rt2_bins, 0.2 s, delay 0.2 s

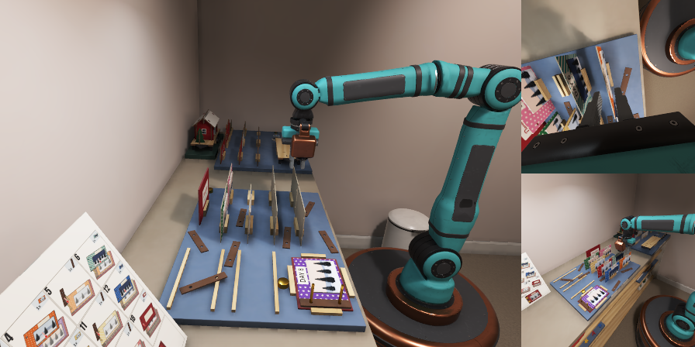R -6 -517 157, 0 0 -100, 9 100 0, 24. Base. Camera 969 -741 532, -92 10 -38, 9 99 5

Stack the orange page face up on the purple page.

0 128 128 118 128 128 128 200 128 128 128
